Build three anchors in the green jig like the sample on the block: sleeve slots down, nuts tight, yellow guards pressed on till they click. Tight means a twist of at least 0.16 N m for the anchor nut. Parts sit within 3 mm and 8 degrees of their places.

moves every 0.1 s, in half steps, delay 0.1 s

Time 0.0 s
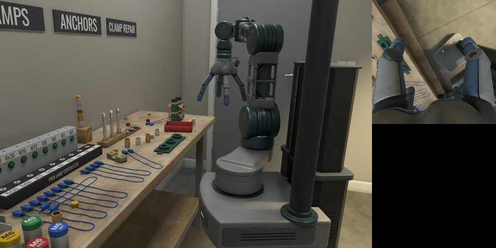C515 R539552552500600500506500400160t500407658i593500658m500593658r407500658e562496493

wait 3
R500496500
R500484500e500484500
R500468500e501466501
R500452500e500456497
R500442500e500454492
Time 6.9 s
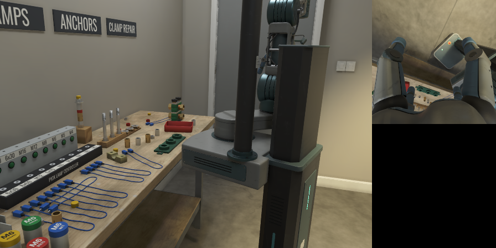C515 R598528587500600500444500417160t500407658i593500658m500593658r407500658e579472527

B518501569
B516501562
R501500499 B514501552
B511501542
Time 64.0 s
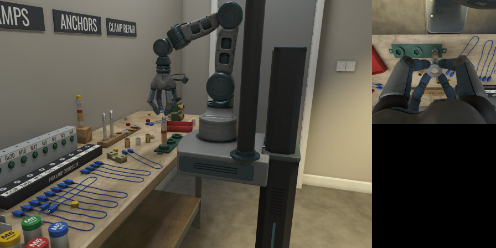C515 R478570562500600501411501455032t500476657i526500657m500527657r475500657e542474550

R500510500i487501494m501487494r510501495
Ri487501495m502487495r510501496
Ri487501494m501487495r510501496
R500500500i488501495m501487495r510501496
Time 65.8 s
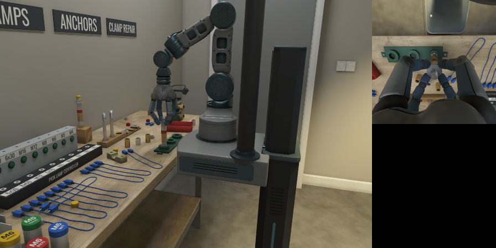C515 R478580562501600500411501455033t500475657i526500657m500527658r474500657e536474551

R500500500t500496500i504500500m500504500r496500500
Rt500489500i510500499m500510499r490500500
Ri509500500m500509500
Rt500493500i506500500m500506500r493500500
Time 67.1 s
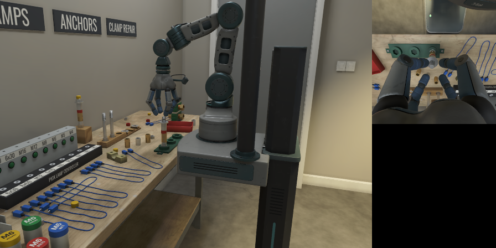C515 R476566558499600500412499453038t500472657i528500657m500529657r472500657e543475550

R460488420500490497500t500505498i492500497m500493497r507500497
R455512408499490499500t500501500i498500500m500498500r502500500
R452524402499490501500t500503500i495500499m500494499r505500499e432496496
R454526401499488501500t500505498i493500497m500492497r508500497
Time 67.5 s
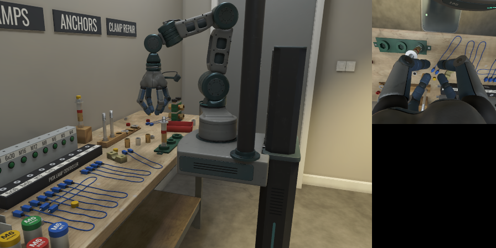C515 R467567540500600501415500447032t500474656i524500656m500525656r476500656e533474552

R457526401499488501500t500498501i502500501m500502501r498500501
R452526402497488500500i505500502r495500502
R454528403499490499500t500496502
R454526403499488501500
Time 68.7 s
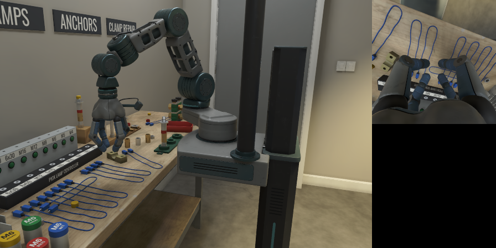C515 R437583479500600500430501428034t500473657i527500657m500527657r474500657e483484522

R454528403499488501500
R454526403499488501500
R454526403499490501500
R454526403499490501500
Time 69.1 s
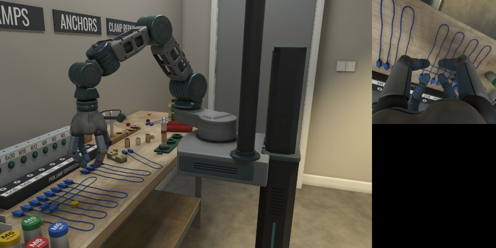C515 R427589459501600500436501423034t500473657i527500657m500527657r474500657e470492506

R454526403499488501500e450552425
R454526403499488501500e454556426
R454526403499490501500
R454526403499490501500
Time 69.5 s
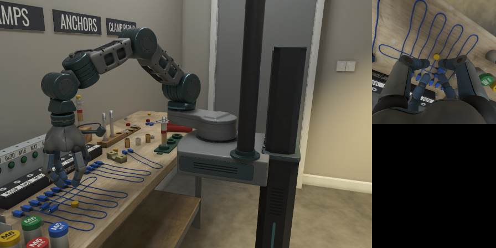C515 R417594439501600500443501418034t500473657i527500657m500527657r474500657e460503490

R454526406499488501500
R458526413499490501500
R469526434499492501500
R479526458
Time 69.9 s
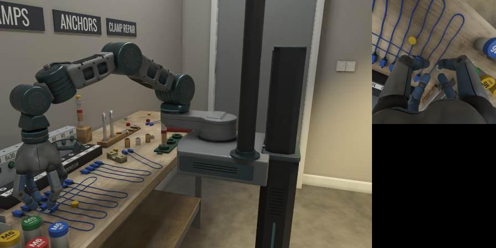C515 R408600421501600500449501414034t500473657i527500657m500527657r474500657e452514474

R490520482500498503500
R497514494
R499508499
hold
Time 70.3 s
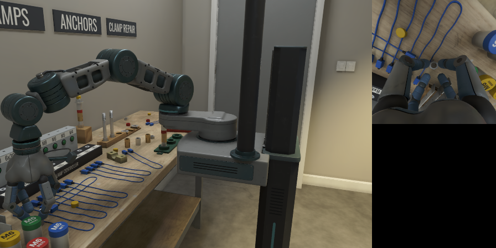C515 R407604419500600501450500414034t500473657i527500657m500527657r474500657e451516471

hold
hold
R501512501
R501524501500498500500
R500528503
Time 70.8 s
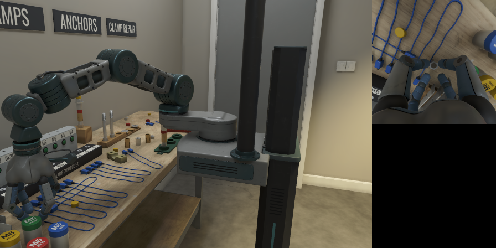C515 R407605419500600500450500414034t500473657i527500657m500527657r474500657e450517471

R499524501
R500516500
hold
hold
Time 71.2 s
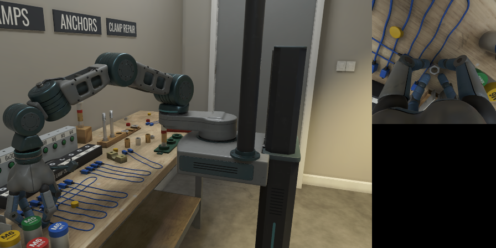C515 R407610419500600500450500413034t500473657i527500657m500527657r474500657e450519471

Rt500504500i496500500m500496500r504500500
hold
Rt500505500i496500500m500496500r505500500
Rt500505500i496500500m500496500r505500500
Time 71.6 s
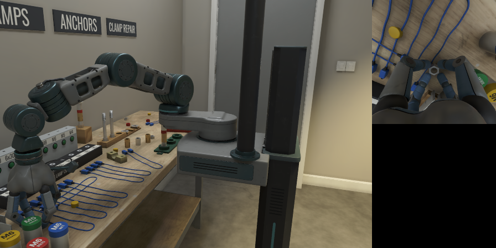C515 R407610419500600500450500413027t500477657i523500657m500523657r477500657e450519471

Rt500505500i496500500m500496500r505500500
Rt500505500i496500500m500496500r505500500
Rt500502499i498500499m500498499r503500499
Rt500505497i492500496m500492496r508500496
Rt500508495i486500493m500486493r514500492
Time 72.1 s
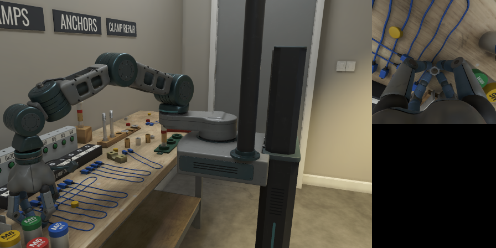C515 R407610419500600500450500413022t500480658i522500658m500522658r480500658e450519471

Rt500509495i485500493m500485493r515500492
Ri486500493
Rm500486493
hold
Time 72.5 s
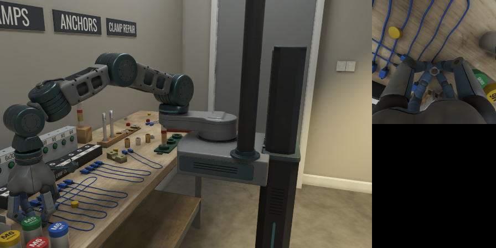C515 R407610419500600500450500413020t500481656i520500657m500520657r481500657e450519470

hold
R500482503
R503464508500498500500
R513448527500492500500e515468531
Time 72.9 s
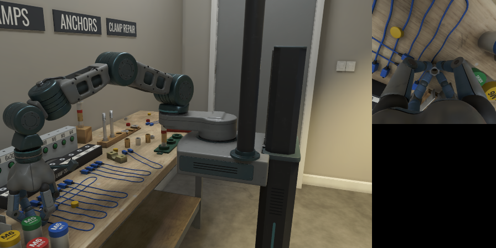C515 R407606419500600500451500413020t500481656i520500657m500520657r481500657e451517472

R522442549500486500500e525456555
R533448573499480499500
R543462591500476497500
R546474599501474499500
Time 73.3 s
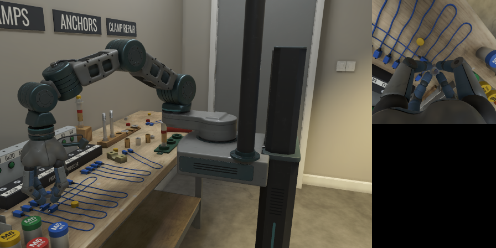C515 R414596433500600500463500407020t500481656i520500657m500520657r481500657e457506485

R548476601501474499500
R548476601501474499500
R548476601501476499500
R548476601501476499500
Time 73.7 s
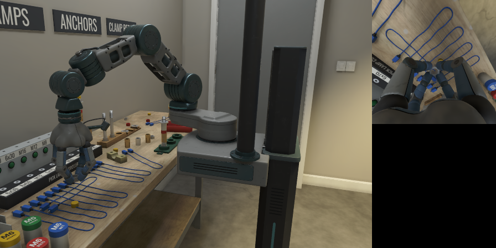C515 R424591454500600500481500402020t500481656i520500657m500520657r481500657e468495502

R546476602501474499500
R546476602501474499500e558464578
R546476599501474499500
R548476601501474499500
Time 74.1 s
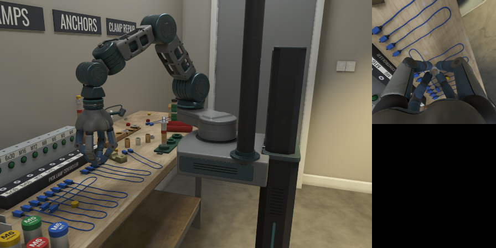C515 R434586475500600500499500400020t500481656i520500657m500520657r481500657e481487519

R546476599501474499500
R546476599501474499500
R546476599501474499500
R548478601501476499500
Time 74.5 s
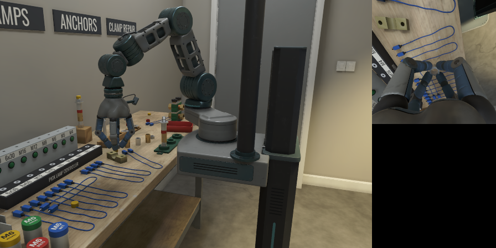C515 R445581495500600500519500402020t500481656i520500657m500520657r481500657e495479533

R546478602501476499500
R546476599501474499500
R546476599501474499500
R546476599501474499500
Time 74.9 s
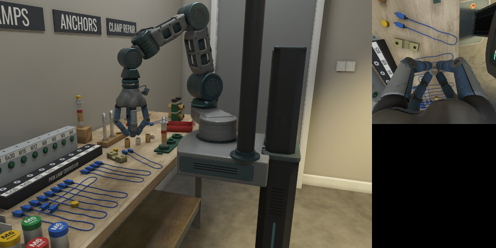C515 R455576516500600500536500407020t500481656i520500657m500520657r481500657e511475545

R545476601501474499500
R546476599501474499500
R546476599501476499500
R548476601501476501500
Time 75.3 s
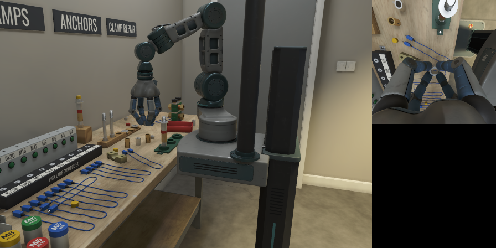C515 R465571537500600500553499415020t500481656i520500657m500520657r481500657e528474551

R546476599501474501500
R545478595501474499500
R539482584501478499500
R528492563501484499500
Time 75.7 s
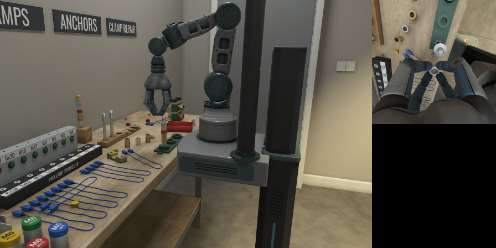C515 R475567557500600499567500426020t500481656i520500657m500520657r481500657e542475550

R519504541501490499500
R506512520t500507497
R500514506
R500510500
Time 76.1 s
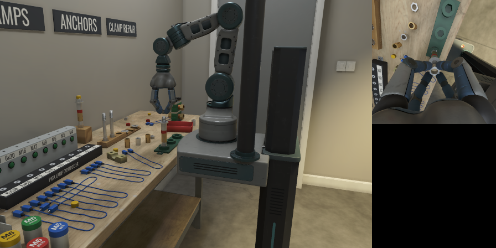C515 R477569562500600500570499429020t500481657i520500657m500520657r481500657e542475550

hold
R500500500501500501500
hold
hold
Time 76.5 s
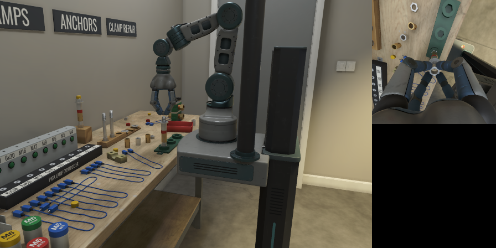C515 R478569562500600500570500429020t500481657i520500657m500520657r481500657e542475550

R499506499
R499512499
R500516497
R501516499
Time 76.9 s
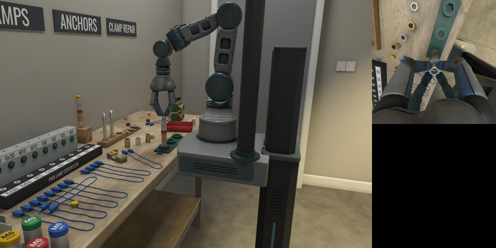C515 R477571562500600500570500429020t500481657i520500657m500520657r481500657e541474550

R500518500
R500518500
R500512500
hold
